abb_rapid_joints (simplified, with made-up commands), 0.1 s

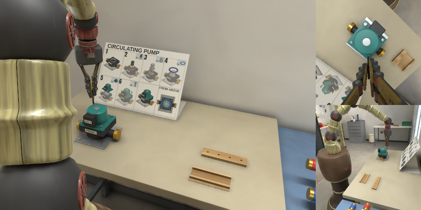R joints -43 25 21 79 1 53 -16, 509 448 168, 0 1 -100, -85 52 0, 4. Torso joints 259. Base. Camera -78 -266 618, 72 49 -49, 58 -81 4
MoveAbsJ [-42.8,25.0,21.5,79.1,0.6,53.5,-16.3], v10, fine, tool0;
g_MoveTo 3.9;
Set_torso [258.6];
Set_base [0.0,0.0,0.0];

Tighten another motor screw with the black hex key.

MoveAbsJ [-42.5,25.1,21.5,78.9,0.4,54.0,12.6], v30, fine, tool0;
g_MoveTo 0.0;
